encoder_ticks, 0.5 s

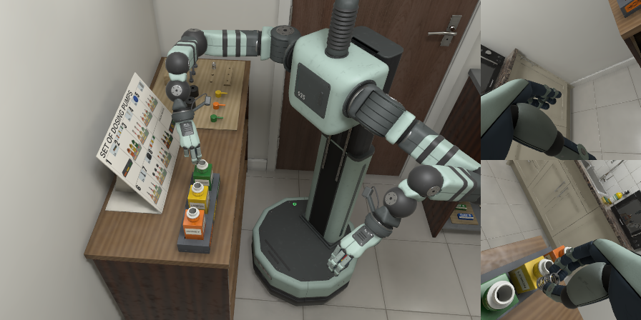R joints 90 38 105 96 69 -10 -101, 499 -74 218, -1 0 -100, 29 96 0, 12, tips 13 28 104, 20 53 105, 5 53 105, -8 35 50. L joints 128 113 77 132 80 7 -74, 341 419 192, 1 0 -100, -100 6 -1, 81, tips 13 10 103, 18 -89 104, 3 -89 105, -11 -90 102. Torso joints 776. Base. Camera 831 685 1067, -38 -57 -73, -84 55 0
3070,2480,3245,3140,2832,1930,896,12,13,28,104,20,53,105,5,53,105,-8,35,50,3506,3330,2919,3555,2957,2128,1208,81,13,10,103,18,-89,104,3,-89,105,-11,-90,102,776,0,0,2048

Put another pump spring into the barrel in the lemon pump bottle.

3086,2339,3179,2966,2791,1882,784,0,14,38,101,19,47,103,5,50,103,-9,37,47,3507,3330,2921,3558,2959,2127,1211,81,13,10,103,18,-89,104,3,-89,105,-11,-90,102,776,0,0,2048
